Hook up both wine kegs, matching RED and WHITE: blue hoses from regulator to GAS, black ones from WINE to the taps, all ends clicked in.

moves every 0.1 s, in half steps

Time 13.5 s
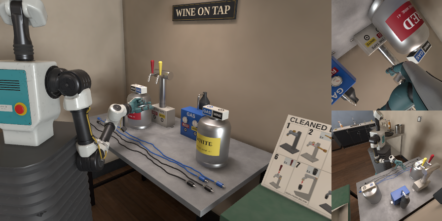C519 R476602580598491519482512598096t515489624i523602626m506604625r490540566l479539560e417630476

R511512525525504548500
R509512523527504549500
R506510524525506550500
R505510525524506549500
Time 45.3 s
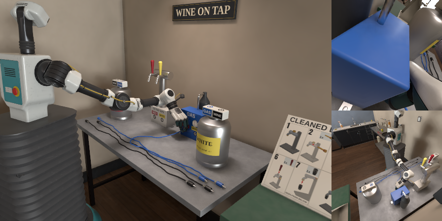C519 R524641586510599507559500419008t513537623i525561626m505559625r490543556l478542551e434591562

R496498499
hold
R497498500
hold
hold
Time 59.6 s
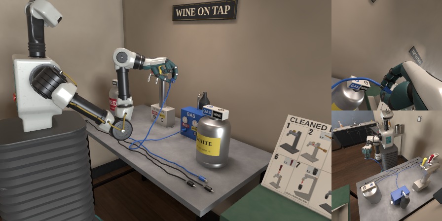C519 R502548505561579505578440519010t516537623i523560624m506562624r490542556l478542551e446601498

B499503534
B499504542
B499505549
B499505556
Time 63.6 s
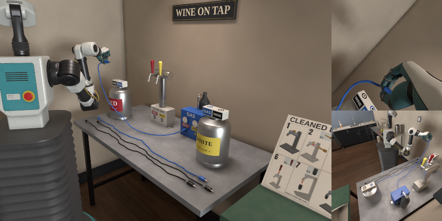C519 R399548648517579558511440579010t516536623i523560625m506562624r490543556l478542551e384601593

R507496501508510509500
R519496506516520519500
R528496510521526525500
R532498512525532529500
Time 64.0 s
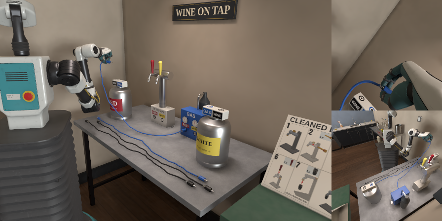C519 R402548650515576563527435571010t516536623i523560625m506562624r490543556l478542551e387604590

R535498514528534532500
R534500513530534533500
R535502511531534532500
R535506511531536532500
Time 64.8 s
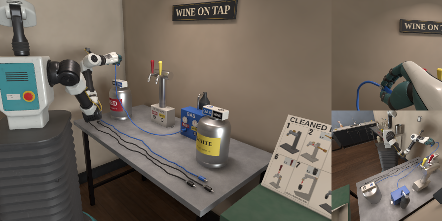C519 R417551657522551583579441515010t516536623i523560625m506562624r490543556l478542551e391613579

R523524509536532528500
R523524509538532527500
R522526508539532525500
R518530507539530525500
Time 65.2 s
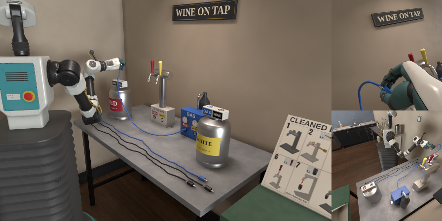C519 R423556659534533588589458481010t516536623i523560625m506562624r490543556l478542551e391616576

R518530507539530522500
R516528506538530520500
R512526505535526517500
R510522503530522515500
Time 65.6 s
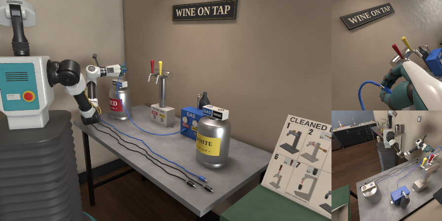C519 R427563661549516586587480455010t516536623i523560625m506562624r490543556l478542551e390616575

R509516502524516512500
R506510500518512507500
R501504498510508503500
R498500499
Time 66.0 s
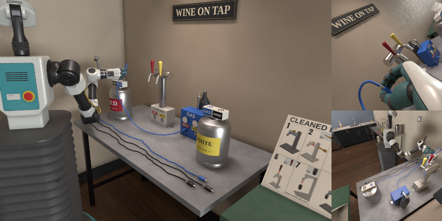C519 R429566661556508582583491444010t516536623i523560625m506562624r490543556l478542551e389615577

hold
hold
R481504513504498501500
R467512527507498501500
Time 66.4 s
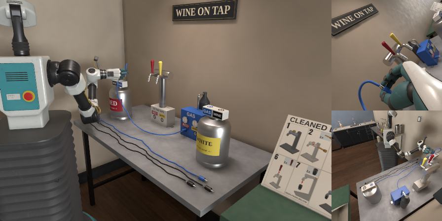C519 R428566663556507583583492444010t516536623i523560625m506562624r490543556l478542551e388615577

R459518533508498499500
R464520527
R477522515503498500500
R492522504503500500500
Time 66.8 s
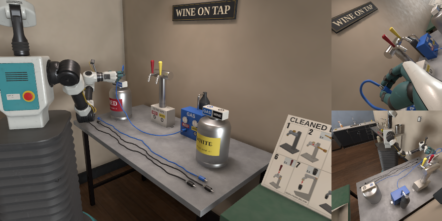C519 R421571669555504583583494445010t516536623i523560625m506562624r490543556l478542551e382615578

R498516499
R498510499
R497506497
R497506497
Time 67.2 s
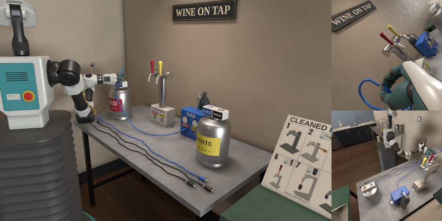C519 R421574669555503583583495445010t516536623i523560625m506562624r490543556l478542551e382615577

R497504497
R498504499
R498504499
R498504499
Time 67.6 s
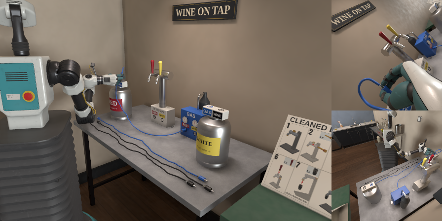C519 R421575669556503583583495445010t517537623i523561625m506562624r490543556l478542551e382616576

hold
Rt499513495i499492497
hold
hold
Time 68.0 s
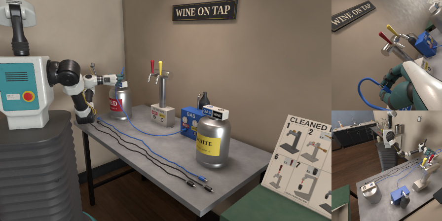C519 R421575669556503583583495445009t517537623i524561625m506562624r490543556l478542551e382616576

R498496499
R498490499
R498486499
R497484497
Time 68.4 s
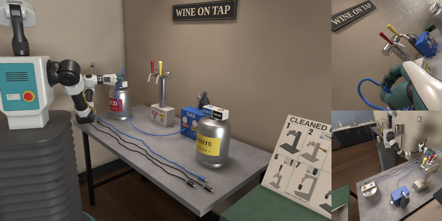C519 R421575669555503583583495445010t516537623i523560625m506562624r490543556l478542551e382615577

R498488496
R498492496
hold
hold
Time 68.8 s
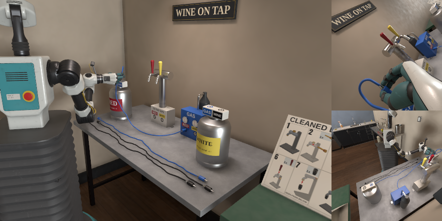C519 R421573669555503583583495445010t516537623i523560625m506562624r490543556l478542551e382615577

R500500500501500490500
R500502500500498482500
R500504500499498486500
R498502499500500494500
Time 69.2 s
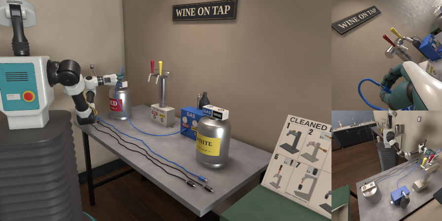C519 R421574669555499584583488445010t516537623i523560625m506562624r490543556l478542551e384616575

R498504499
R497506497
R497504497
R497502497
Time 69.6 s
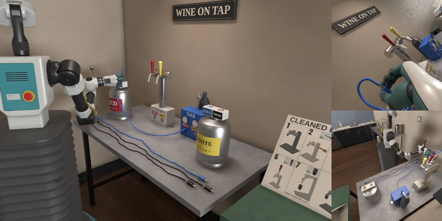C519 R421576669555499583583487445010t516537623i523560625m506562624r490543556l478542551e384617575

hold
hold
hold
R497504500498500496500t500520492i498491497m499488495
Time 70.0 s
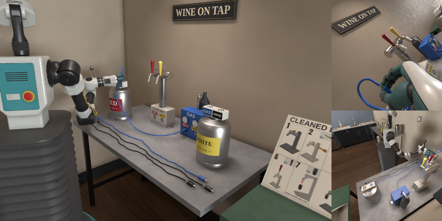C519 R420576669555498583583487445009t516537623i523560625m506562624r490543556l478542551e384617575

R497510500497500495500t500521491i498490497m499487495
R497514500t500522490i498489496m499486494
R497516500497500497500t500521491i498487496m500485494
R497518500
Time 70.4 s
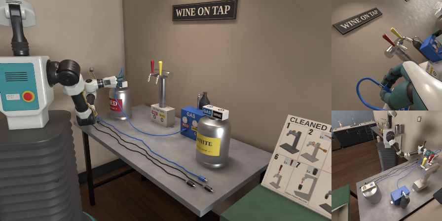C519 R420578669555498583582483445009t516538623i523561625m507563625r490543556l478542551e384617574

R497514500498500499500
hold
hold
hold
R499516504496500499500
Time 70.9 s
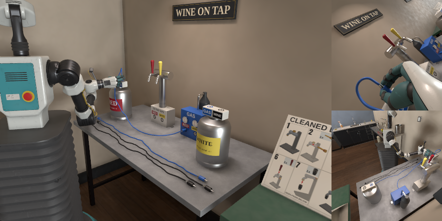C519 R420578669555497583582483445009t517538623i524561626m507563625r490543556l478542551e384618573

R499522504
R499526504494500498500
R498528506494500498500t501521491m498485494
R498530509493498499500
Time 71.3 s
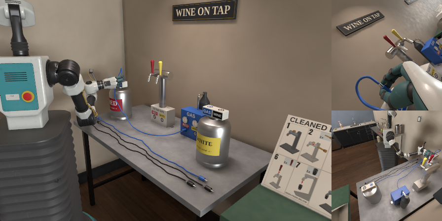C519 R420579669555496583581480445009t518539622i524562626m508563626r490543556l478542551e385618573

R498530509493498499500
R496528507
R495520506
R495520509
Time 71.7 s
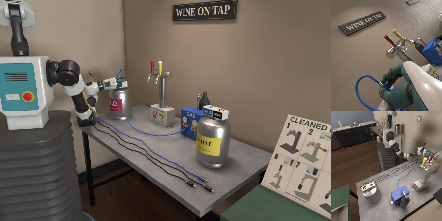C519 R420580669555496583581477446008t520542622i525564626m507564626r490543556l478542551e385618572

R498520512
R499516507499500507500
R500510503499500510500
R502506501501498511500
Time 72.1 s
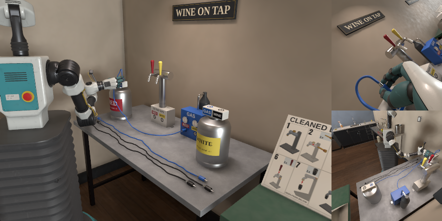C519 R420580669555497583581478445008t520542622i525564626m506565626r490543556l478542551e385618573

R501502498504498511500
R501498498504500508500
R501496498502500507500
hold
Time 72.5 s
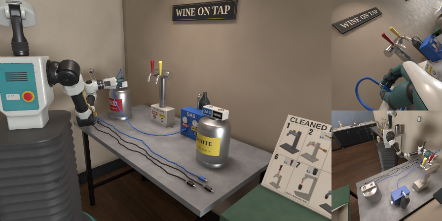C519 R420580669555498584582484446008t518540622i524562626m506564626r490543556l478542551e384618573

Rt502521490i498487495m499485493
hold
hold
R501492498
R501486498
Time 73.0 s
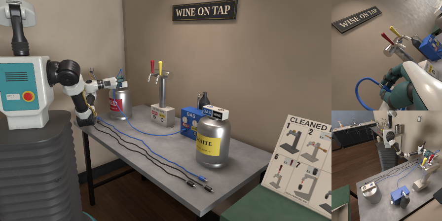C519 R420579669555499584583485446008t517539622i524561626m505563626r490543556l478542551e384618573

R500486497
Rt502517493i498491497m500489496
R500488497t501506498i500497499m500496499
Rt500499500i500501500m500501500
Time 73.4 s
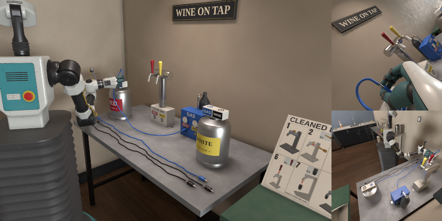C519 R420579669555499584583485446009t516539623i524561626m505563626r490543556l478542551e384618573

Rt501497500i500503500m500503500
Rt501496500i500505500m500505500
Rt500489501i500508500m501508499r500498503l501498502
Rt499488501i500506500m501504499r500497504l500499503
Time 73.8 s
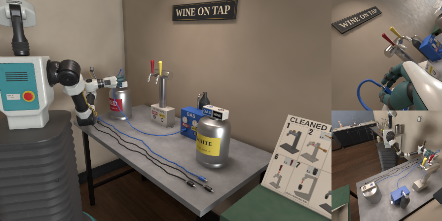C519 R420578669555499584583485446020t517533623i524567626m505569626r490543557l478542551e384618573

Rt499492501i500503500m501501499r500499505l500499504
Rr500499503l500499503
Rl501497504
R497496495t499499500r500500502l501498503
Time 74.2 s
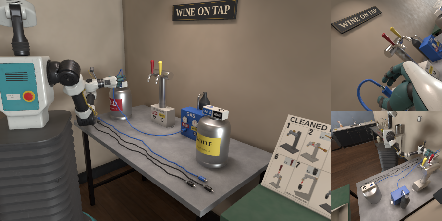C519 R420578669555499584583485446030t516525624i524570626m506570625r490540562l478540556e384618573

R486496480r500500502l501500504
R472496465r500500502l500500502
R456492465500498500500r500500502
R451490471r500500502l500500501
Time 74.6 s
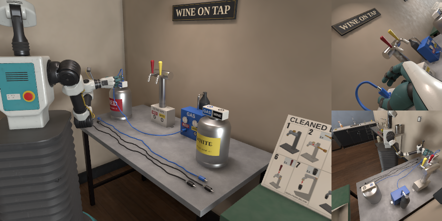C519 R415578664554499584583485446031t515524624i524570626m506570625r490540564l479539559e380620570

R466492484r500500502
R487496494
hold
hold
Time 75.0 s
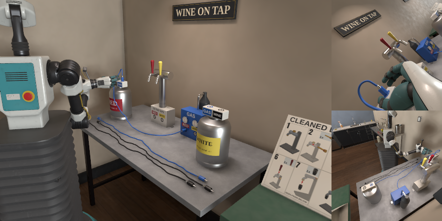C519 R411577662554499584583485446031t515524624i524570626m506570625r490540566l479539560e377620568

R493472499489496504500
R486446501478492507500
R479426500468486510500
R479428498460480510500
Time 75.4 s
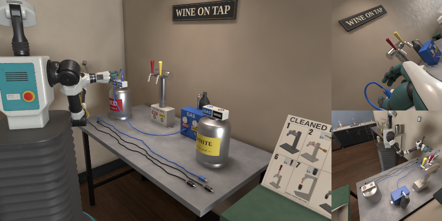C519 R409569663549513586587482453031t515524624i524570626m506570625r490540566l479539560e372617572

R479438490459472508500
R482454484459466505500
R483472480463462500500
R485482477467460496500
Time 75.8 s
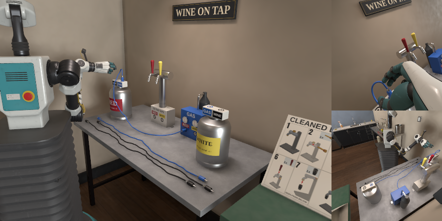C519 R404561661527540587595476481031t515524624i524570626m506570625r490540566l479539560e366613577

R484494473468458494500
R482500472470458493500
R477504468472456490500
R477508465473456488500
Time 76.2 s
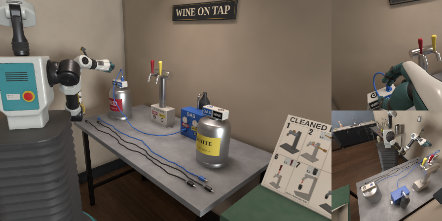C519 R400562655503558581594470517031t515524624i524570626m506570625r490540566l479539560e366613577

R474508465476460488500
R475508468479462488500
R475508471481466489500
R479506475485472490500
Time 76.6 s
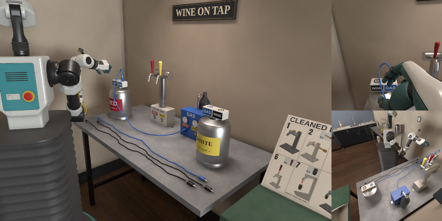C519 R395565648488570570582468547031t515524624i524570626m506570625r490540566l479539560e369614577

R487502484491484495500
hold
hold
hold
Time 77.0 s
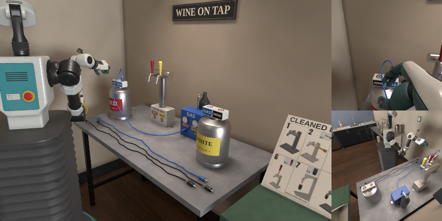C519 R393566646484573566578468554031t515524624i524570626m506570625r490540566l479539560e370613578

B500499498
B498498492
B496495482
B493492472
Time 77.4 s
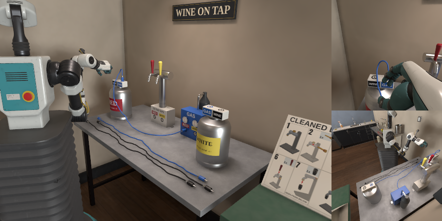C519 R399566644487573567580468551031t515524624i524570626m506570625r490540566l479539560e373613576

B491490464
B489488455
R498496496 B488486448
B486484440
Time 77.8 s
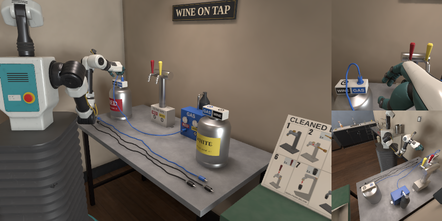C519 R424566630497573568586468539031t515524624i524570626m506570625r490540566l479539560e387613568

B484483434
B483481428
B482480424
B481479421
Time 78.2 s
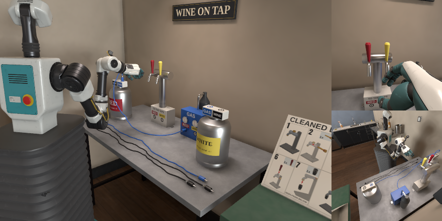C519 R457566603511573567593468519031t515524624i524570626m506570625r490540566l479539560e406613551

B480479420
B480479418
B480479419
B481479420
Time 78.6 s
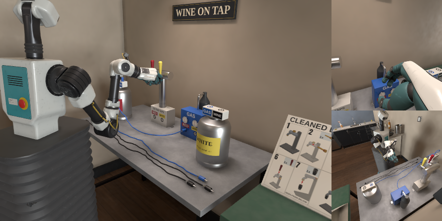C519 R482566570526573563595468499031t515524624i524570626m506570625r490540566l479539560e423613527

B482479423
B482481426
B483482432
B485483437
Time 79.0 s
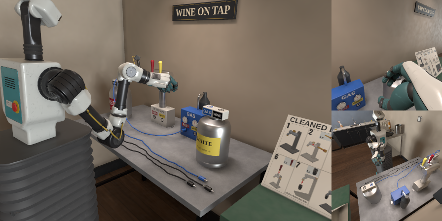C519 R502566526540573555592468476031t515524624i524570626m506570625r490540566l479539560e434613502

B487485444
B488487450
R496496502498500499500 B490489459
R496496502 B493491467
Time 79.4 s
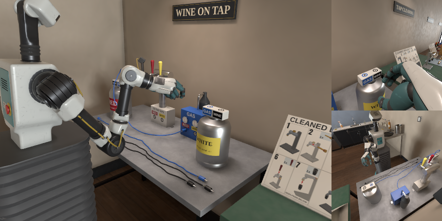C519 R508566502547573549588468464031t515524624i524570626m506570625r490540566l479539560e438613484

B495494477
B497497487
hold
hold
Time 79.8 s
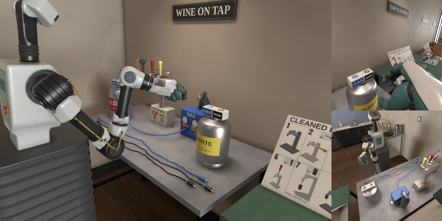C519 R509565493549573547586467460031t515524624i524570626m506570625r490540566l479539560e438613479

hold
hold
hold
hold
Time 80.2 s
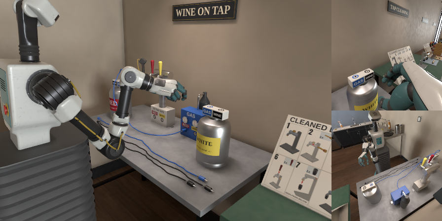C519 R509566493549573547586467460031t515524624i524570626m506570625r490540566l479539560e438613479

hold
hold
R508522499489492501500
R521548500476482503500
R532570496466474506500
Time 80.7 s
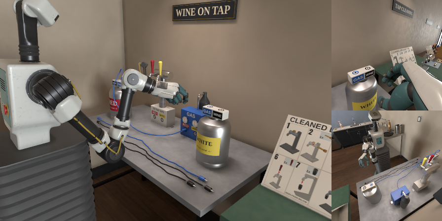C519 R512571493546578543588466468031t515524624i524570626m506570625r490540566l479539560e440616471

R536582494462470505500
R539590491461468506500
R539592488459466508500
R538590483462464507500
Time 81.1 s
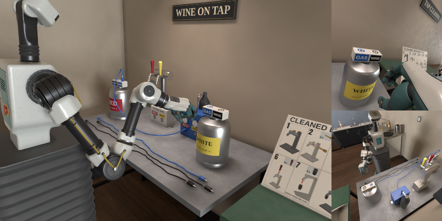C519 R520590491533590528594465500031t515524624i524570626m506570625r490540566l479539560e444620446

R539592478464462509500
R540594471465460510500
R538596467467460511500
R536596460473460511500
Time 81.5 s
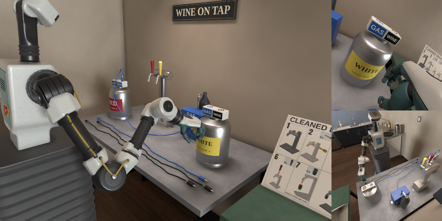C519 R528611484521597511591477534031t515524624i524570626m506570625r490540566l479539560e449614423

R533592458475460511500
R528580458479464509500
R521566463486470507500
R514552468490476505500
